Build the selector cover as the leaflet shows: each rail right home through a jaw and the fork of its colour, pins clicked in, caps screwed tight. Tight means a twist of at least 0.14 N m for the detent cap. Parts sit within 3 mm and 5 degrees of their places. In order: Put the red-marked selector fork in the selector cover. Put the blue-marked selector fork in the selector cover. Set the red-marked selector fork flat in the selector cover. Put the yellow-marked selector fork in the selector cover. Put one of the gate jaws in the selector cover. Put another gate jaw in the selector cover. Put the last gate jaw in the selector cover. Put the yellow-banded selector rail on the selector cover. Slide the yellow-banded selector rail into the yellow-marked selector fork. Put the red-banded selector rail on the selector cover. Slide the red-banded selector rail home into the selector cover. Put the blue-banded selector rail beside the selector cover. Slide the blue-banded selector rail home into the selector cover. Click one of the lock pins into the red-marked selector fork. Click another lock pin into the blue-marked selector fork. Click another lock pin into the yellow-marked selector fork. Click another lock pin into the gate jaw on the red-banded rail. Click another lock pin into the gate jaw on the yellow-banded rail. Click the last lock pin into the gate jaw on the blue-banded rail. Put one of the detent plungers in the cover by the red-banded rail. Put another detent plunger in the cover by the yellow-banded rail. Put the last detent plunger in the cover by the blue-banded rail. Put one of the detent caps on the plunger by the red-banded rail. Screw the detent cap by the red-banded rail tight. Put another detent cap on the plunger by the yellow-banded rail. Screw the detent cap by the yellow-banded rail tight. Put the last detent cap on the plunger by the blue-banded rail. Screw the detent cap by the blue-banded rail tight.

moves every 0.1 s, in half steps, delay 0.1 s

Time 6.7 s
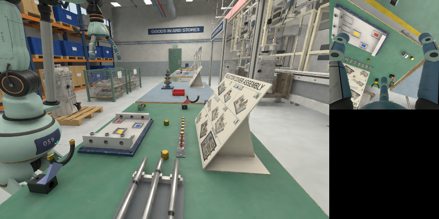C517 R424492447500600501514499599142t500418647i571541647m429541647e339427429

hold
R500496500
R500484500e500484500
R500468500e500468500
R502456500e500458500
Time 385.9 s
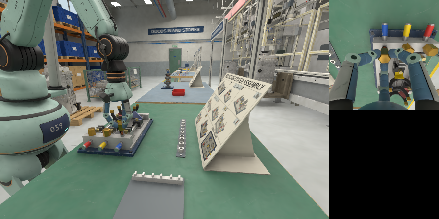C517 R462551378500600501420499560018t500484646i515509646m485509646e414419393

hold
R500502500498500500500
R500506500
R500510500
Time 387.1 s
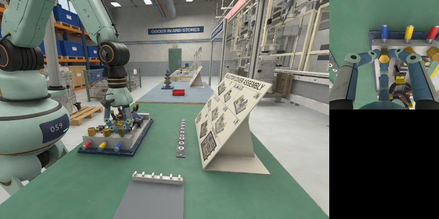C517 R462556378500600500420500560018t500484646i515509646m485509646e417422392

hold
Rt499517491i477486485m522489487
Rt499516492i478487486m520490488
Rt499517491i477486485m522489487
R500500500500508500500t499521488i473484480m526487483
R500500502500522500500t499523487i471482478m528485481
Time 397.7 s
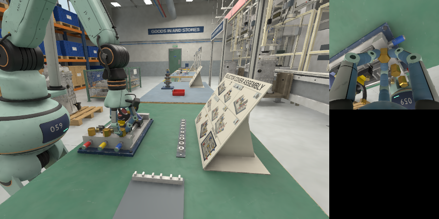C517 R462558378500600500402500481018t500483646i515508646m486509646e418422392

R500498500500562500500
R500498500500534500500
R500498500500512500500
Rt500522488i471485479m527482479
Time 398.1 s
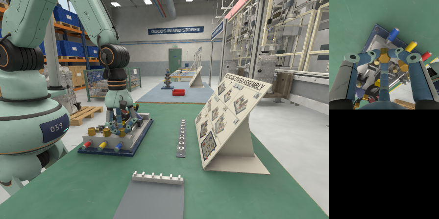C517 R462558378500600500401500510018t500483645i515508646m486509646e418422392

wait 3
R500496500
hold
hold
R500496500500508500500t500511494i484492491m515490491
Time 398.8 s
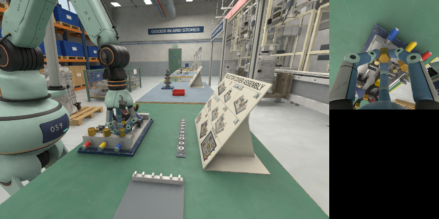C517 R462558378500600500401500510018t500483646i515509646m486508646e418422392

R500496500500512500500t500500499i499500500m501500500
R500496500500500500500t500498500i502501500m498501500
R500496500500478500500t500496500i503502500m497502500
R500498500500442500500t500495500i505503499m495503499
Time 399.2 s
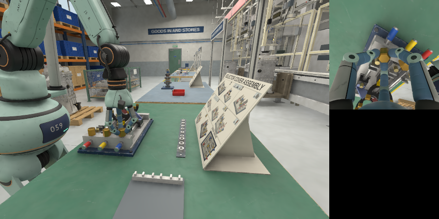C517 R462557378500600500401500511023t500481646i517510647m483510647e417422392

R500500500500410500500m495503500
R500500500500398500500t500498501m497502500
R500500500500396500500
R500500500500394500500
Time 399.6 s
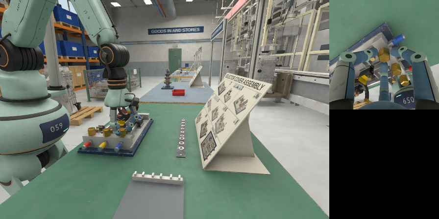C517 R462557378500600500414500449033t500476646i521512646m479513647e417422392

R500500500500394502500i500500501
R500500500500394502500t500499500
R500500500500396500500
R500500500500398500500
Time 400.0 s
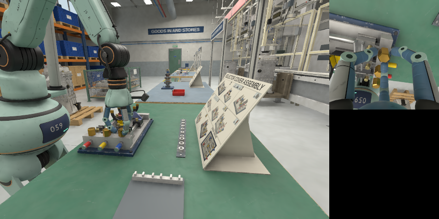C517 R462557378500600500476500403033t500476647i521513647m479513647e417422392

R500500500500396500500
R500500500500394502500
R500500500500394502500
R500500500500394500500
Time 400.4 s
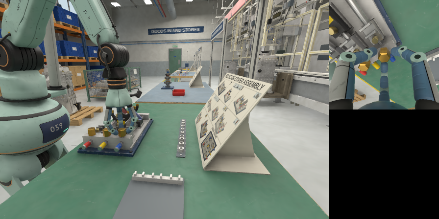C517 R462557378500600499551499414033t500475647i521513647m479513647e417422393

R500500500500396500500
R500500500500396502500
R500500500500394502500
R500500500500394502500
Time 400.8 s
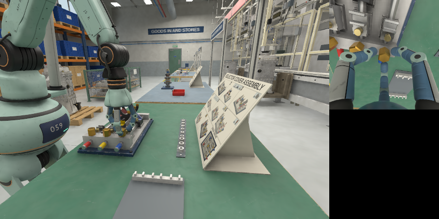C517 R462557378500600499597500475033t500475647i521513647m479513647e417422393

R500500500500396500500
R500500500500396500500
R500500500500396502500
R500500500500396502500
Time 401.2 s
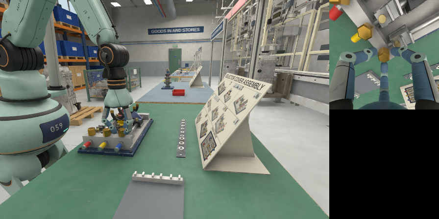C517 R462557378500600499586500550033t500475647i521513647m479513647e417422392

R500500500500394502500
R500498500500396500500
R500498500500394500500
R500500500500394500500
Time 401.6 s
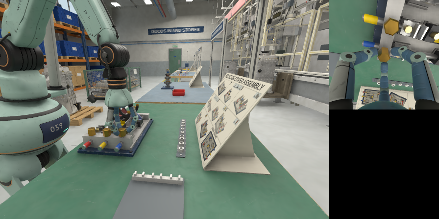C517 R462557378500600500525500597033t500475647i521513647m479513647e417421393

R500500500500398502500
R500500500500410502500
R500500500500432500500
R500500500500462500500
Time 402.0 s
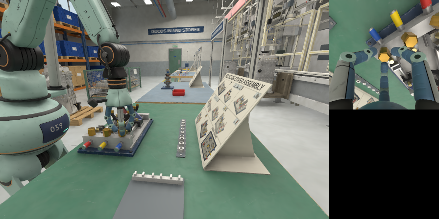C517 R462557378500600500456500590033t500475647i521513647m479513647e417422392

R500500500500488500500
R500500500500498500500
hold
R500500500500502500500t500505500i495497500m504497500
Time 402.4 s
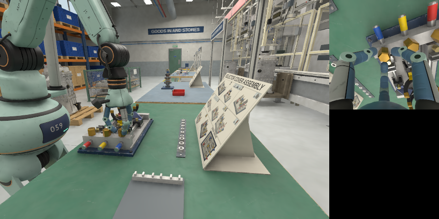C517 R462557378500600500447500585033t500475647i521513647m479513647e417421392

R500500500500508500500
R500500500500516500500t500505500i495497500m504497500
R500500500500526500500t500505500i495497500m504497500
R500500500500538500500t500505500i495497499m504498500
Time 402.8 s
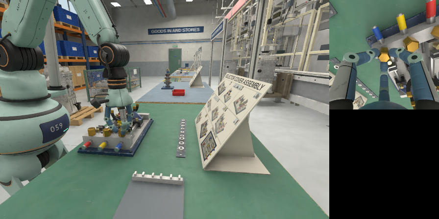C517 R462557378500600500457500590022t500481647i516510647m483510647e417422392

R500500500500566500500t500501500i497499499m501499500
R500500500500596498500t500510495i486493492m512493493
R500502500500606498500t500519490i475487484m522486485
R500500500500610500500t500524485i469483477m529483478
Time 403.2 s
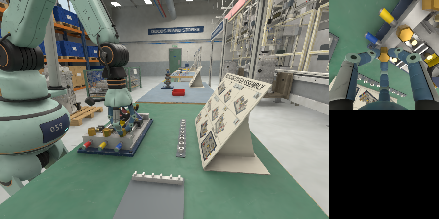C517 R462557378500600500519500598019t500483647i515508647m485509646e417421392

R500500500500610500500m528483479
R500498500500608500500
R500498500500610498500t500522487
R502498500500612498500
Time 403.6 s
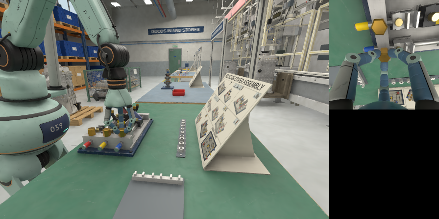C517 R462557378500600500585500553018t500484646i515508646m485509646e417422392

R502498500500612500500
R502498500500612500500
R500498500500608498500
R500498500500610498500
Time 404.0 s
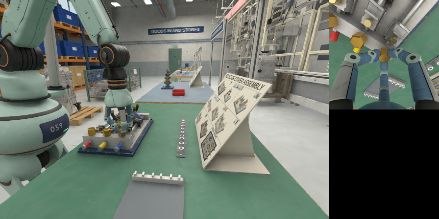C517 R462557378500600500596500473018t500483646i515508646m485509646e417422392

R500498500500610500500
R500498500500610500500
R500498500500612500500
R500498500500612500500
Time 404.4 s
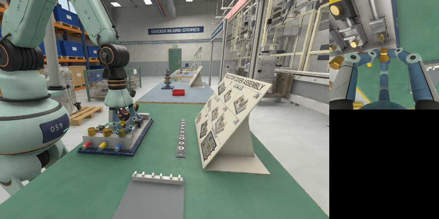C517 R462557378500600500546500411018t500483646i514508646m485509646e417422392

R500498500500612500500
R500498500498612498500
R500498500498612498500
R500498500500610500500
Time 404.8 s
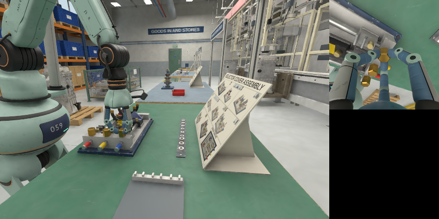C517 R462557378500600499465500406018t500484646i514508646m485509646e417422392

R500498500500610500500
R500498500500610500500
R500498500500608498500
R500498500500608498500
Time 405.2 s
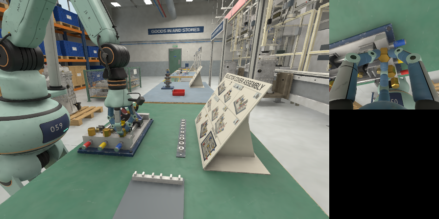C517 R462557378500600500408500461018t500484646i514508646m485509646e417422392

R500498500500588500500
R500498500500562500500
R500498502500536500500
Rt500517491i476488485m521486486
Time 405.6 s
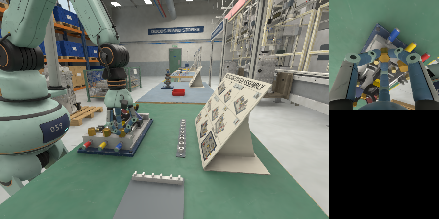C517 R462557378500600500400500510018t500483646i515508646m485509646e417422392

hold
Rt500516492i478489486m520487487
R500498500500500500500t500513493i481491489m516489490
R500498500500508500500t500505498i493497497m506496497
R500498500500512500500t500499500i501500500m499501500
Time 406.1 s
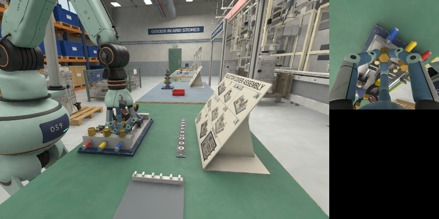C517 R462557378500600500401500511018t500483646i515509647m485509646e417422392

R500498502500498500500t500497500i503501500m498502500
R500500502500476500500t500495500i504502500m496502500
R500500500500442500500t500494500i505503499m495502500
R500500500500412500500t500496500
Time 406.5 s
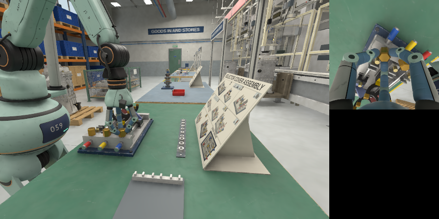C517 R462557378500600500400500502027t500478646i519510647m482511646e417422392

R500500500500398500500i502502500m498501500
R500500500500396500500
R500500500500394502500
R500500500500394502500
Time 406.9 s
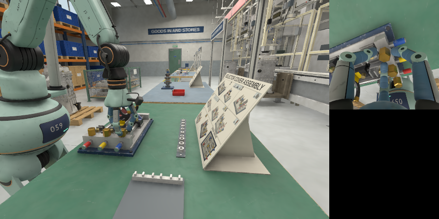C517 R462557378500600500426500433033t500476646i521513647m479512646e417422392

R500500500500394500500i500499500
R500500500500396500500
R500500500500394500500
R500500500500396500500
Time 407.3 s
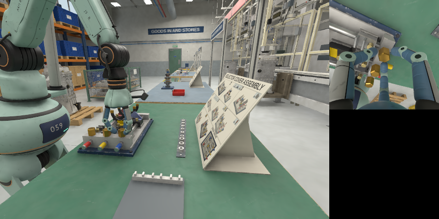C517 R462557378500600499496499400033t500476646i522512647m479512646e417422393

R500500498500398502500
R500500498500396502500
R500500500500396500500
R500498500500396500500
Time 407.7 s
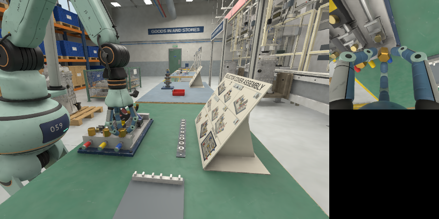C517 R462557378500600499567500425033t500476646i522512647m479512646e417422392

R500498500500394502500
R500500500500394502500
R500500500500394502500
R500500500500396500500
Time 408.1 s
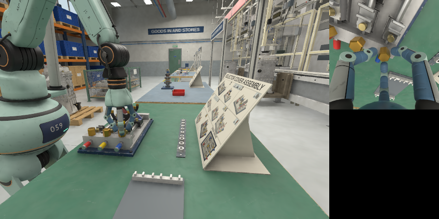C517 R462557378500600499600500495033t500476646i522512647m479512646e417422393

R500500500500396500500
R500500500500396502500
R500500500500394502500
R500500500500396500500
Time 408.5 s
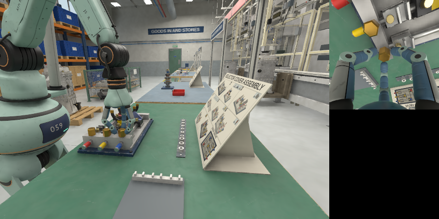C517 R462557378500600500574500567033t500476646i522512647m479512646e417422392

R500500500500396500500
R500500500500394502500
R500500500500394502500
R500500500500398500500
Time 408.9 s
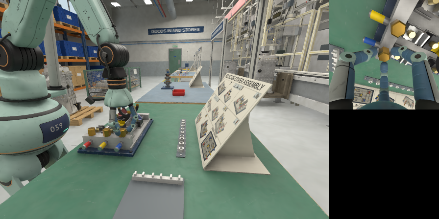C517 R462557378500600500506500600033t500476646i522512647m479512646e417422392

R500500500500410500500
R500500500500430500500
R500500502500460500500
hold
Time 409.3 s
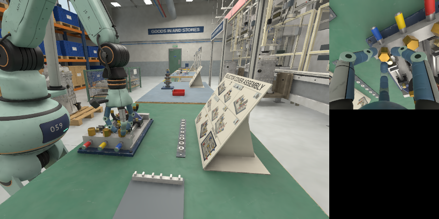C517 R462557378500600500449500586033t500476646i522512647m479512646e417422392

hold
hold
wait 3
R500502498
hold
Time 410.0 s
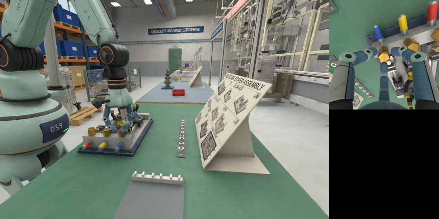C517 R462557378500600500447500585033t500476646i522512647m479512646e417422392

hold
hold
R500500500500508500500t500504500i496498500m504498500
R500500500500516500500
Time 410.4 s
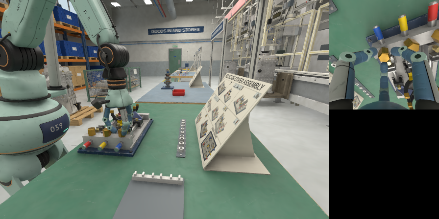C517 R462557378500600500449500586031t500477646i521512647m480512646e417422392

R500500500500526500500t500504500i495498500m504498500
R500500500500538500500t500504500i495498500m504498500
R500500500500566500500t500504500i495498500m504498500
R500500500500594500500t500504500i499500500m501499500
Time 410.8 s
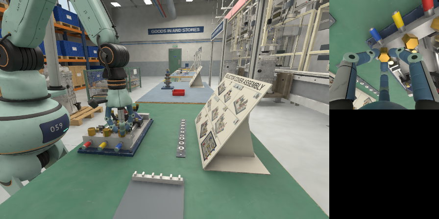C517 R462557378500600500479500598022t500481647i517509647m484510647e417422392

R500500500500608500500t500504498i493496496m506495497
R500500500500612500500t500513493i481490488m517489489
R500500502500610498500t500521488i472484480m527483481
R500500500500608498500t500522487i471484479m528483479
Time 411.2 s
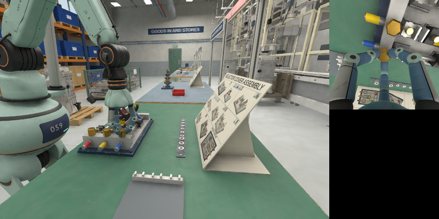C517 R462557378500600500557500582018t500483646i515508646m485509646e417422392

R500498500500608500500t500522487
R502498500500610500500
R502498500500612500500m527483480
R500498500500610498500
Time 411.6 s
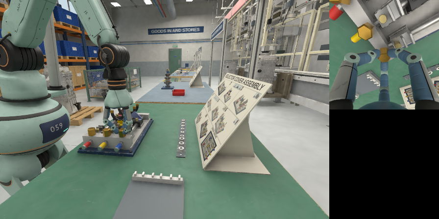C517 R462557378500600500599500515018t500483646i515508646m486509646e418422392

R500498500500610498500
R500498500500612500500
R500498500500612500500
R500498500500612498500
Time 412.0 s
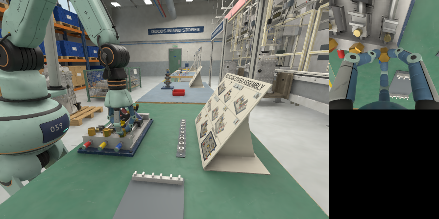C517 R462557378500600500578500437018t500483646i515508646m485509646e418422392

R500498500500610498500
R500498500500610500500
R500498500500610500500
R500498500500610500500
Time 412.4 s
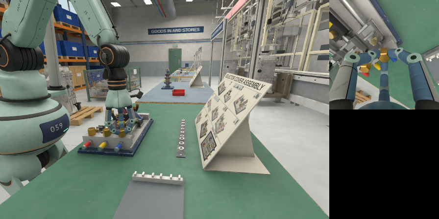C517 R462557378500600500506500400018t500483645i515508646m485509646e418422392

R500498500498610498500
R500498500498612498500
R500498500500610500500
R500498500500610500500
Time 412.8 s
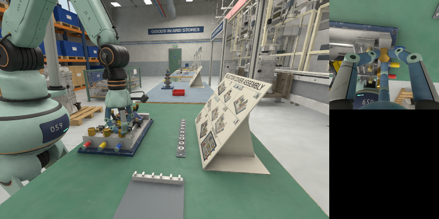C517 R462557378500600500431500428018t500483645i515508646m485509646e418422392

R500498500500610500500
R500498500500606498500
R500498500500586498500
R500498500500562500500
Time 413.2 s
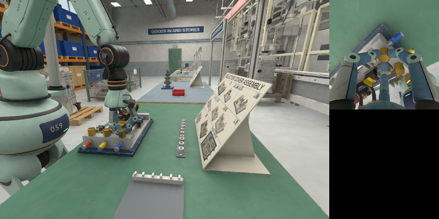C517 R462558378500600500400500495018t500483645i515508646m485509646e418422392

R500498500500534500500
R500498500498512500500
hold
hold
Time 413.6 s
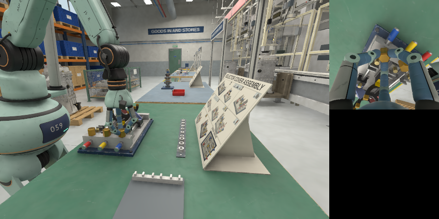C517 R462558378500600499401500511018t500483645i515508646m485509646e418422392

R500498500500508500500t500517491i478488486m521487486
R500498500500512500500t500506497i492496496m508495496
R500498500500498500500t500499500i501500500m499500500
R500498500500476500500t500497500i502501500m498501500
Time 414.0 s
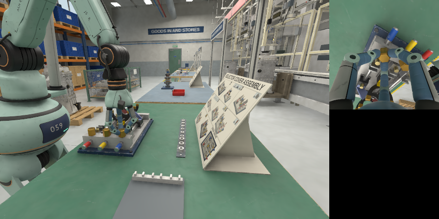C517 R462557378500600499401500513020t500482646i516509646m484510646e418422392

R500498500500442500500t500496500i503502500m497502500
R500500500500412502500
R500500500500398502500i502501500
R500500500500394500500t500499500i502501500m498501500
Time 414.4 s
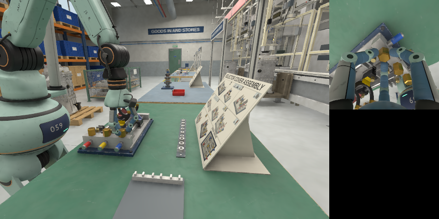C517 R462557378500600499409500458028t500478646i519511646m481511646e418422392

R500500500500394500500
R500500500500396502500t500499500
R500500500500394502500t500499500i501501500m499500500
R500500500502394500500t500498500
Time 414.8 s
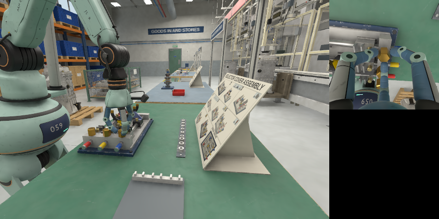C517 R462557378500600499466499406030t500477646i520512646m480512646e418422392

R500500500502396500500
R500500500500396500500t500499501
R500500500500396502500
R500500500500394502500i501500500m499500500
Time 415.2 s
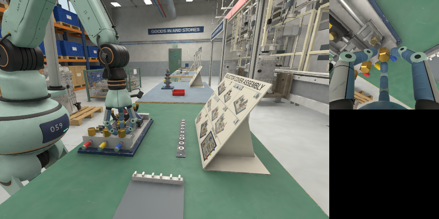C517 R462557378500600500543500410032t500476647i521512646m480512646e418422392

R500500500500396500500
R500498500500398500500
R500498500500396500500
R500500500500396502500
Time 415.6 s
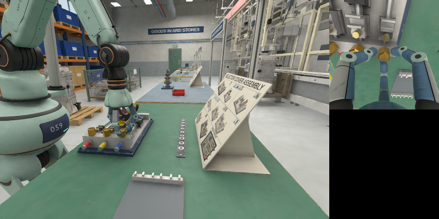C517 R462557378500600500594500466033t500476647i521512646m479512646e417422392

R500500500500394502500
R500500500500396500500
R500500500500396500500
R500500500500394502500
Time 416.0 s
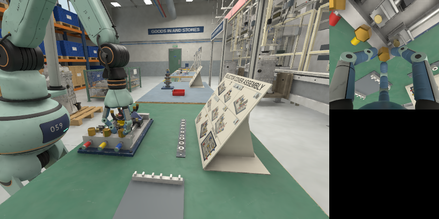C517 R462557378500600500591500542033t500476647i521512646m479512646e417422392

R500500500500394502500
R500500500500396500500
R500500500500398500500
R500500500500396500500
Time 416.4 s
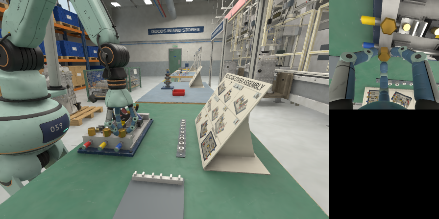C517 R462557378500600500535500594033t500476647i521512646m479512646e417422392

R500500500500394500500
R500500500500398502500
R500500500500414502500
R500500500500430500500
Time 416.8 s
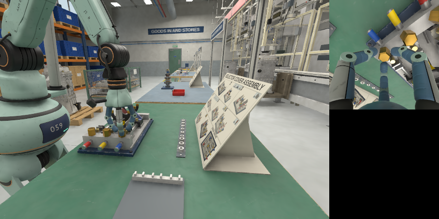C517 R462557378500600500463500593033t500476647i521512646m479512646e417422392

R500500500500460500500
R500500500500486500500
hold
hold
